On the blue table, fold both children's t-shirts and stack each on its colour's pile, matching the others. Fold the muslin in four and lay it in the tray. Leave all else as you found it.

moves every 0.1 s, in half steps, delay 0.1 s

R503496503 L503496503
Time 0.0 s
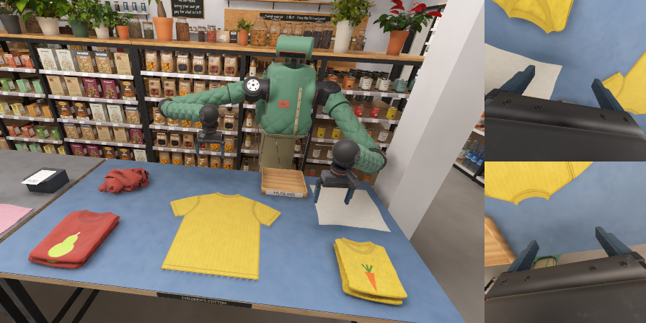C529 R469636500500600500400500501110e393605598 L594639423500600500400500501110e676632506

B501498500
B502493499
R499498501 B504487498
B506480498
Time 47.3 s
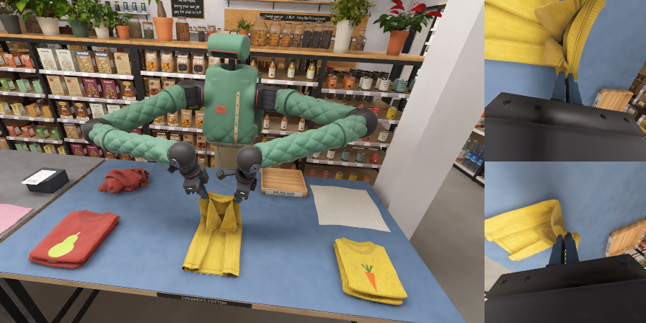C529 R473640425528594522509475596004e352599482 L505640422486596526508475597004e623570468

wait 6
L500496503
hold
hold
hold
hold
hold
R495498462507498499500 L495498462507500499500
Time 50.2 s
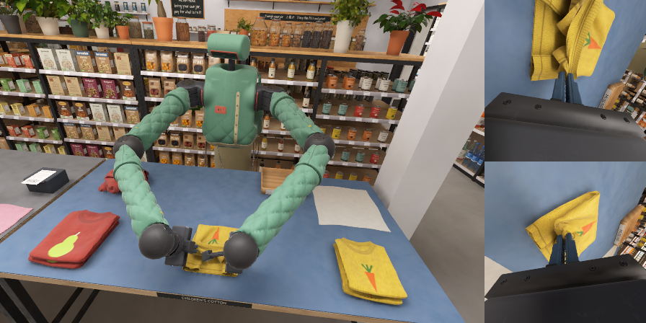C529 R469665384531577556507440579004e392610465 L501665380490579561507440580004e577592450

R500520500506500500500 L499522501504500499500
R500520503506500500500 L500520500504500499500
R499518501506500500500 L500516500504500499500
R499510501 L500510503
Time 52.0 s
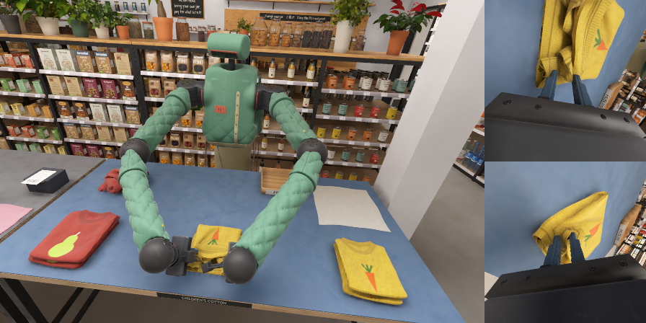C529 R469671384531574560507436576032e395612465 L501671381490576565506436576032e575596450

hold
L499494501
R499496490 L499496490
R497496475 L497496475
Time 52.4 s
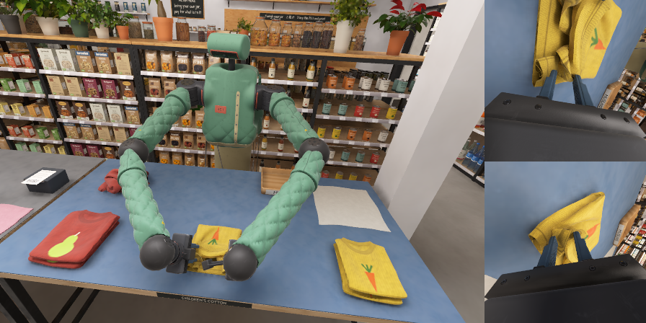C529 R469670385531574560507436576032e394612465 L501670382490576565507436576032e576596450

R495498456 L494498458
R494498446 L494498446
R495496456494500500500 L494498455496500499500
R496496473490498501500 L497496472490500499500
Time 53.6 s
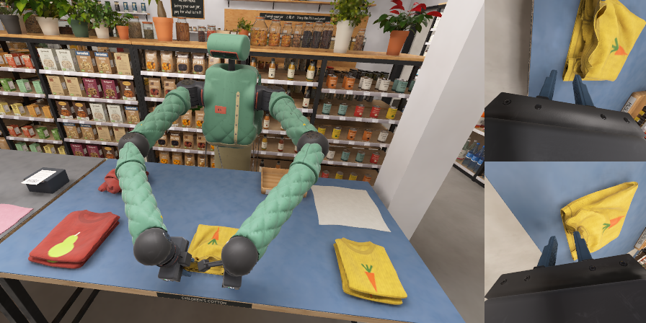C529 R468665367528590534508463593032e393603463 L500665364488592538508463593032e576586449

R499472499480500500500 L497470497480500503500e507486501
R497478500486500500500 L500478500487500502500
R499486501 L499488501493500501500
hold
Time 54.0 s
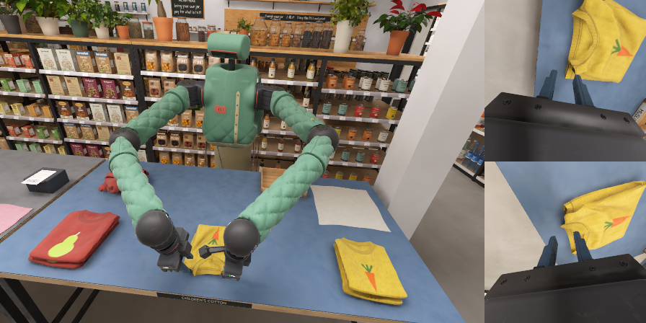C529 R468660367528594521508476597032e387600465 L500660363487596526509475596032e582582450

hold
hold
hold
hold
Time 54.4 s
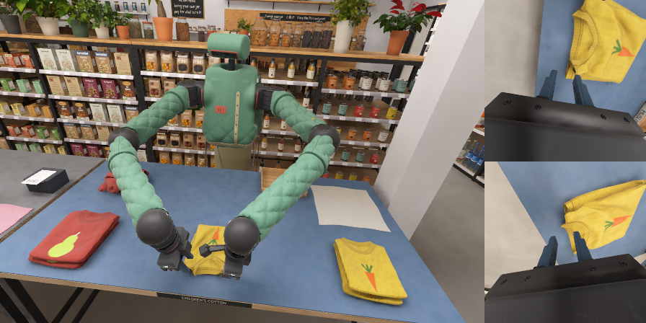C529 R468660366528594522508475597032e387600465 L500661363486596525509476597032e583582450

hold
R499494504 L500494506
R499494504 L500492506
R499494504
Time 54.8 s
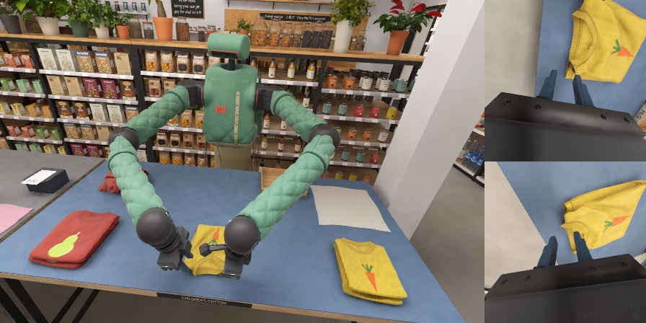C529 R468660367528594522508475597032e387600465 L500660364486596525509476597032e583581450

hold
hold
R496496504497498500500
R490492507496496501503 L497496506499500499500
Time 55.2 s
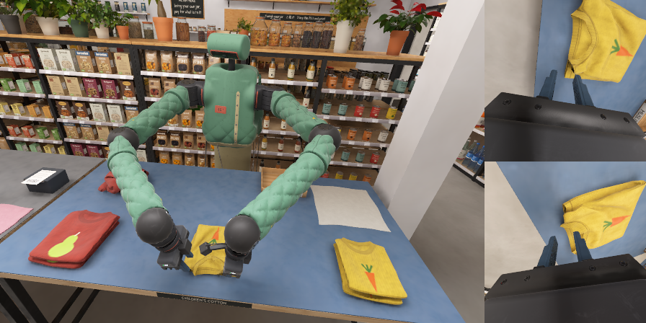C529 R467660367528594521508476597032e386600465 L500660364486596525509476597032e583581450

R479488510496494501500 L496494510496500499500
R470484513493490501505 L496494516494500497500
R462482519489486503500 L494494520494500497500
R454478524487484504504 L492494523493500499503
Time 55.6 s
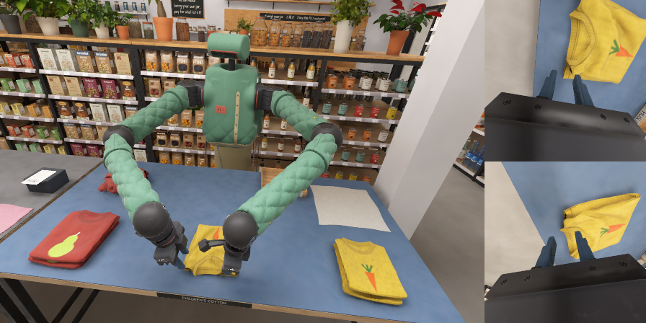C529 R462657369525595517501482598037e379598467 L499659366488597522509479597032e586580451

R444476529484480504500 L493494524491500497500
R438474532483476506504 L492494528490500496504
R435472537483474506500 L490492530487500496500
R438472540483474506504 L492492531489500497500
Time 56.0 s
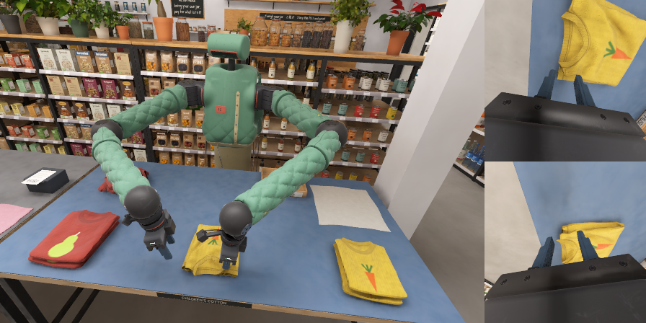C529 R449652376519598509485494599045e363594474 L497659372490598514508486599036e591577453

R438474543482476504500 L493494530489500497500
R441478546483476506500 L492496531490502496503
R444480549487474504500 L492496531490502496500e491488497
R448482550493474504500e456494533 L493496530490500496500
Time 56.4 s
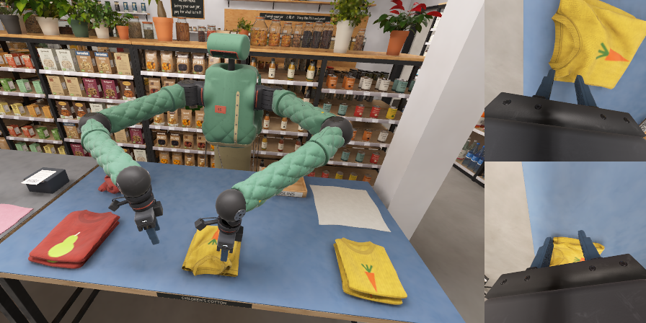C529 R436648385514599500466505594049e347592484 L495658378493600506509494599039e595573454

R448482553497474503500e458490531 L492496528489500497500e496498496
R450480557497472503503 L493496530491500497500e500510500
R450486563500472503500 L495500534494500497500e494512497
R451480561500474503504 L493496533496500499503e490500496
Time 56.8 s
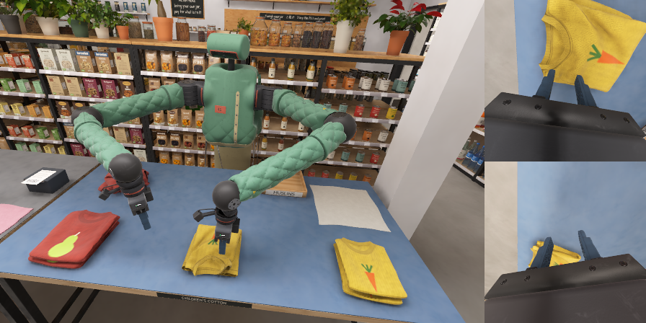C529 R424645397512599500448506585049e335588494 L493658384496600500508501600039e597571455

R452482563500474503500 L492500534
R451482567499472504505 L492500534499500499500
R452484571499472504500 L493502535499500499500
R454484572500474503500 L495502534497500500500
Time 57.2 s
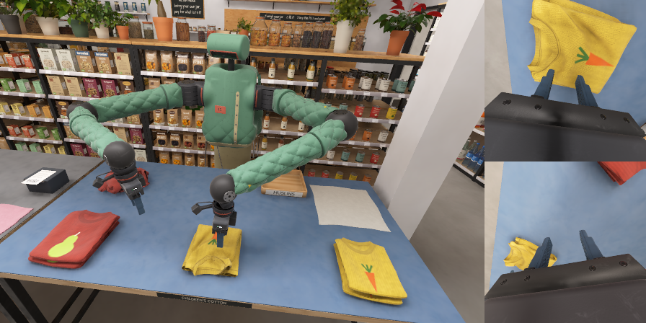C529 R413642411509600501431506573054e324587506 L491659391497600498508502600042e598569456

R454484575500472503500 L493504535497500500500
R455484577499472504500 L492504534499500499500
R457486578499472504500 L493504533497500497500
R458486582500472503503e465490558 L495504534497500497503e487500496
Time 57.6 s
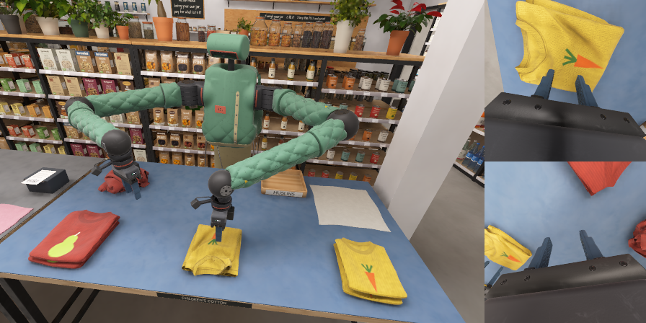C529 R404639426507600501419505559054e316586517 L489660397497600496508504600042e599569456

R460488584500474503500 L496506533
R460486587499474504504 L495506531499500499500
R458488591499472504500 L497508531497500500500
R463490589500474503500 L499506530497500500500
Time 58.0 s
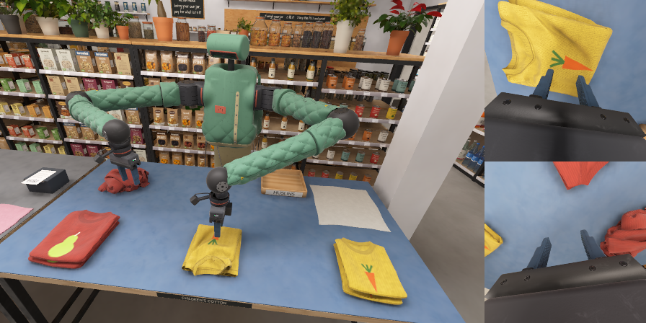C529 R393637446504600501408503538058e304583537 L488662405499600494508506599045e600568456

R463490595500474503500 L500510528499500499500
R464492594500474503500 L499512527
R470494582500476503500e477494572 L500514523
R475494574500478503500e482494564 L502514518
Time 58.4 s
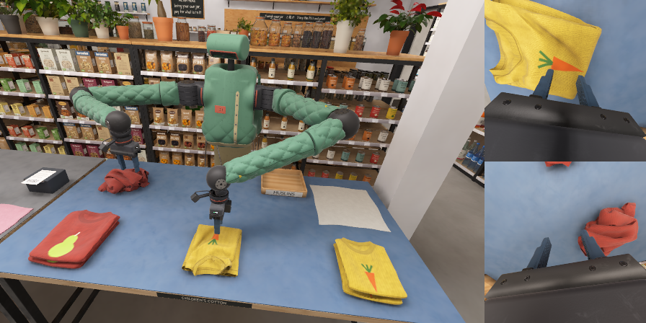C529 R385636465502600500402502520058e297582557 L487665410500600493508507599045e600570456

R481496562500482503500e486496554 L502514516
R485498550500488503500e490500541 L502512513
R490496533500492503500e495500523 L501506507
R496496521e499500507 L503504506
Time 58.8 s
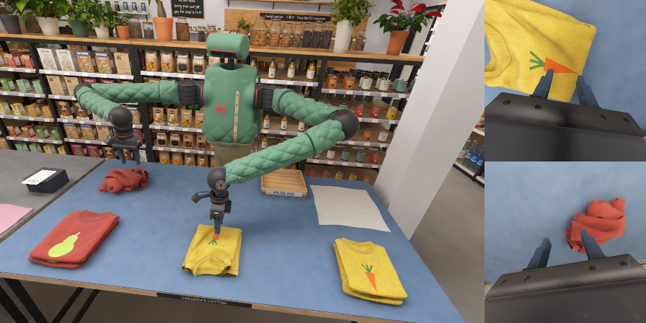C529 R381636476500600500400500510058e295581568 L487668413499600493508507599045e600571456

R500496511500498500500
hold
hold
hold
hold
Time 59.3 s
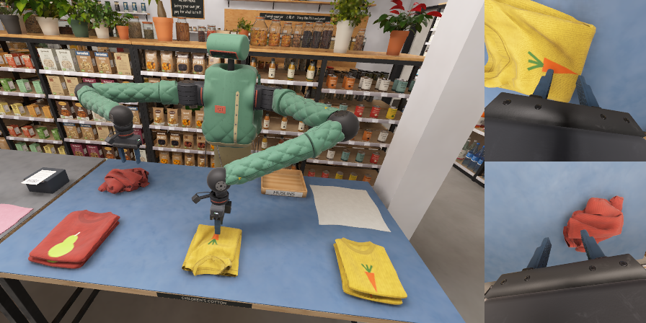C529 R381636477500600500400500509058e295581570 L487668413499600494508507599045e600571456

hold
R503498500
R504498499 L504498501
R506498500
hold
L501498501
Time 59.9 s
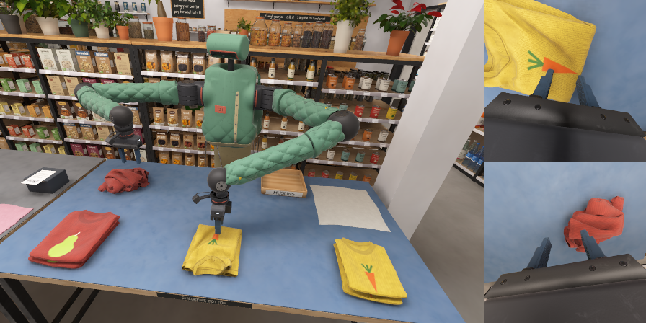C529 R381636477500600500400500509058e295581569 L487668413499600494508506599045e601571456

R501496501
L501498501
L501502499
L500506497
L501510496
L501512496
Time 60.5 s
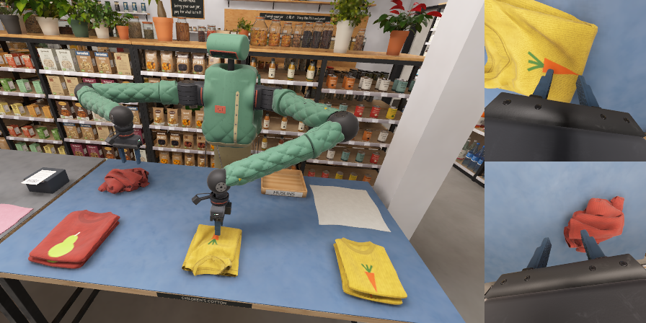C529 R381636477500600500400500509058e295581569 L487669412499600494509506599045e600572456

L500512497e484512493
L500514500e484512493
L501514501e486510494
L503518503e490516496
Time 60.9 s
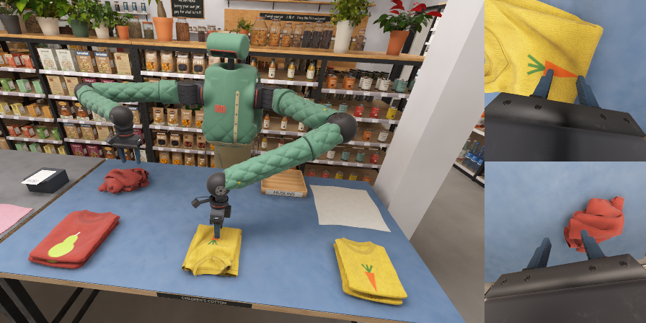C529 R381636477500600500400500509058e295581569 L487673411499600494508506599045e599573455

L501514501
L503510500
L503512503
L503508503
